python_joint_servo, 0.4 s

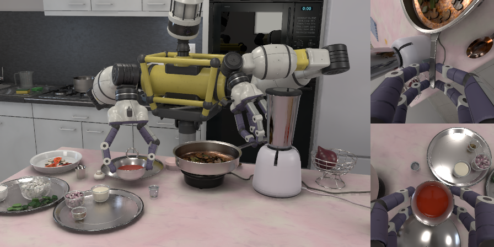R joints 87 -10 -57 47 -122 90 -76, 926 163 75, 31 22 -93, 59 -81 0, 104, tips 30 -64 234, 29 66 235, -29 61 234, -29 -59 234. L joints 137 61 -121 128 -101 102 -77, 606 570 138, 34 50 -79, -57 -56 -60, 14, tips 29 20 234, 29 -20 234, -29 -19 234, -29 21 234. Torso joints 539. Camera 2072 859 600, -89 -37 -27, -39 92 1
right.servo_j([1.519, -0.178, -0.992, 0.817, -2.136, 1.574, -1.330])
right.gripper.move(0.104)
right.move_thumb(0.030, -0.064, 0.234)
right.move_index(0.029, 0.066, 0.235)
right.move_middle(-0.029, 0.061, 0.234)
right.move_ring(-0.029, -0.059, 0.234)
left.servo_j([2.383, 1.073, -2.114, 2.227, -1.771, 1.782, -1.337])
left.gripper.move(0.014)
left.move_thumb(0.029, 0.020, 0.234)
left.move_index(0.029, -0.020, 0.234)
left.move_middle(-0.029, -0.019, 0.234)
left.move_ring(-0.029, 0.021, 0.234)
torso.move(0.539)

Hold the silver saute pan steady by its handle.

right.servo_j([1.522, -0.179, -0.992, 0.816, -2.134, 1.576, -1.329])
right.gripper.move(0.089)
right.move_thumb(0.029, -0.051, 0.233)
right.move_index(0.029, 0.049, 0.233)
right.move_middle(-0.029, 0.049, 0.233)
right.move_ring(-0.029, -0.049, 0.233)
left.servo_j([2.383, 1.074, -2.112, 2.225, -1.767, 1.781, -1.341])
left.gripper.move(0.000)
left.move_thumb(0.029, 0.011, 0.230)
left.move_index(0.029, -0.007, 0.229)
left.move_middle(-0.029, -0.007, 0.229)
left.move_ring(-0.029, 0.007, 0.229)
